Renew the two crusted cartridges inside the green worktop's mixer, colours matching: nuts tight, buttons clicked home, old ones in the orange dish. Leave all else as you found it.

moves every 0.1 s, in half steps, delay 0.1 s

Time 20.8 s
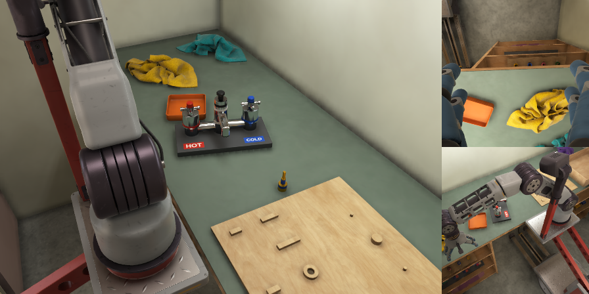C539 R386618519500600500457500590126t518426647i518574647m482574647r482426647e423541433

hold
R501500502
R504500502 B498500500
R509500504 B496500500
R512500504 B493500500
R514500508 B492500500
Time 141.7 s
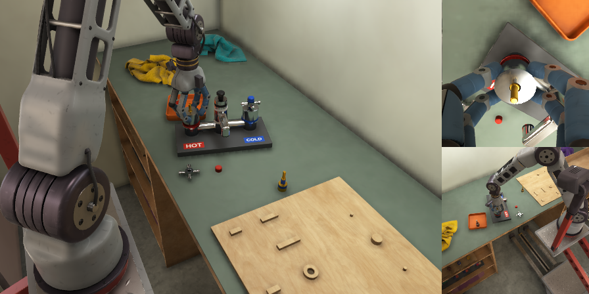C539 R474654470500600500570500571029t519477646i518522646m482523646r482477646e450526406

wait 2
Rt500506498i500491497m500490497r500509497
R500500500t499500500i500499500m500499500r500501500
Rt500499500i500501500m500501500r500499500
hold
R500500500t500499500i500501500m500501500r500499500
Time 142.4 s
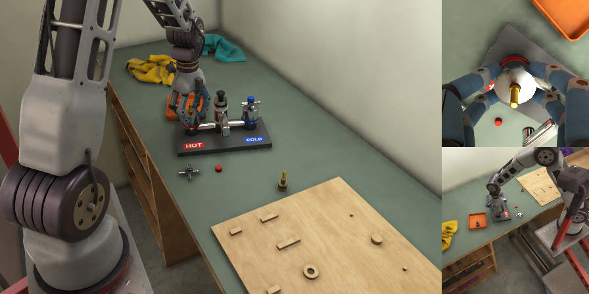C539 R474655470500600500570500571032t519475646i518524646m482525646r482475646e450527407

hold
Rt500495500i500505500m500505500r500496500
Rt500493500i500508500m500507500r500493500
hold
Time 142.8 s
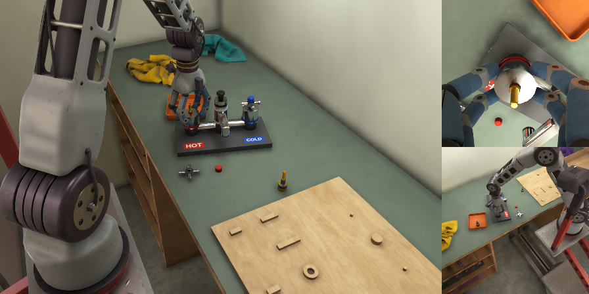C539 R474655470500600500570500571039t519472646i518527646m482528646r482472646e450526407

R500492500i500504500m500503500r500497500
R500474500
R500448500t499500500
R500422500
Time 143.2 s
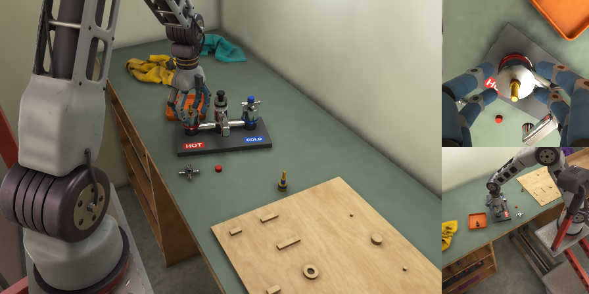C539 R474651470500600500570500571048t519468646i518532646m482532646r482468646e450526406

R501424483t500503500i500498500m500497500r500502500
R503454448t500504500i500494500m500495500r500504500
R507490416t500504500i500496500r500504500
R509516400t500504500i500496500m500495500r500504500
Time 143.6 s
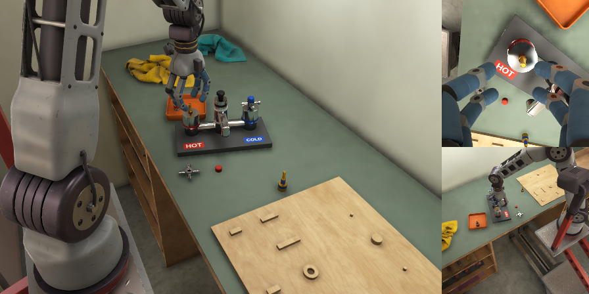C539 R474639463500600500570500571042t519471646i518529646m482529646r482470646e447519396

R509532398t500504500i500496500m500495500r500504500
R509538398t500504500r500504500
R508542399t500503500i500496500r500504500
R506554407t500503499i500496499m500495499r500505499
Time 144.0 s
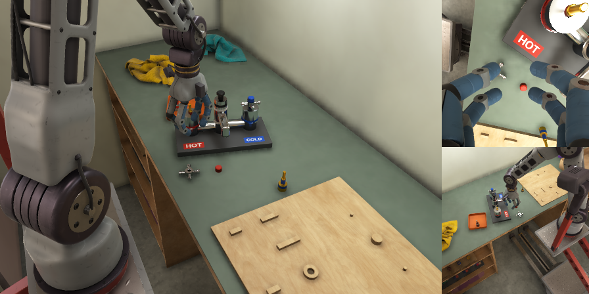C539 R476646442500600500570500571033t518476646i518525646m482524646r482475646e447515385

R505568424t500500501i500501500m500499500r500500501
R504580446t500501500i500499500m500499500r500501500
R503576467t500506499i500492499m500492498r500508498
R502558485t500501500i500500501m500501500r500501500
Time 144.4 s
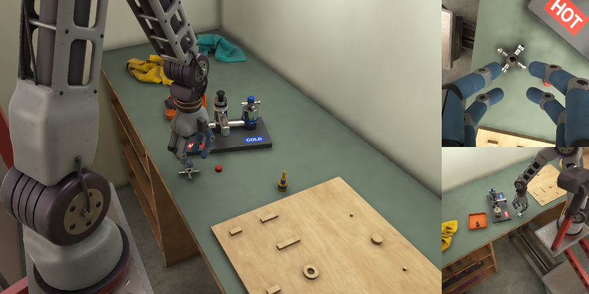C539 R477661428500600500570500571030t518477646i518523646m482522646r482477646e451516385

R500534496t500499501m500503501
R500514500t500497501i500504501
hold
hold
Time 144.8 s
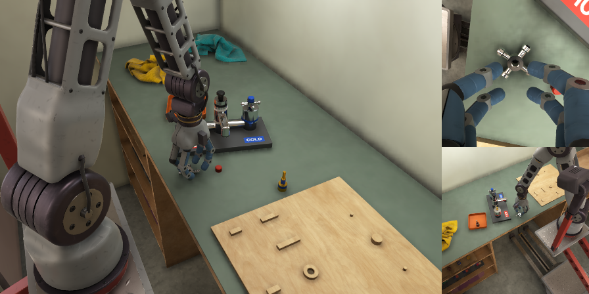C539 R478667426500600500570500571029t518477647i518523646m482523647r482478646e455519391

R500510500500502500500
R500520500500504500500
R500526500
R500524500500502500500t500502500i500499500m500498500r500501500
R500518500t500506500i500495500m500495500r500504500
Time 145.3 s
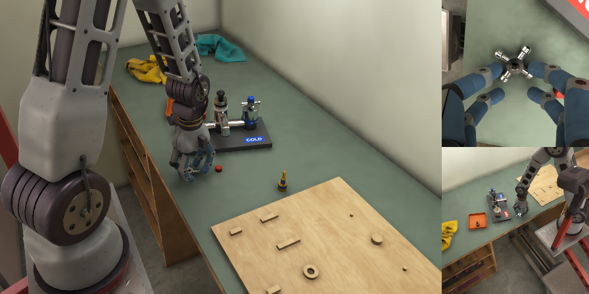C539 R478670426500600500571500570030t518477647i518523646m482523647r482478646e457521394

R500512500m500495500
Rt500505500i500495500m500495500r500504500
Ri500495500m500496500r500504500
Rt500506498i500492498m500492498r500507498
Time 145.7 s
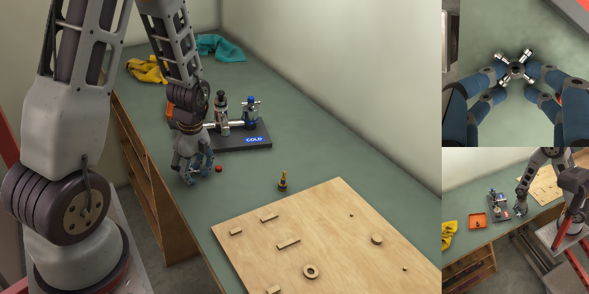C539 R478673427500600500572500570020t518483647i518519647m482518647r482481646e459523396

Rt500516493i500478490m500479490r500520491
Rt500525487i500466482m500469482r500531483
Rt500526486i500464479m500473483r500527483
Rt500527486i500463479m500476486r500524486
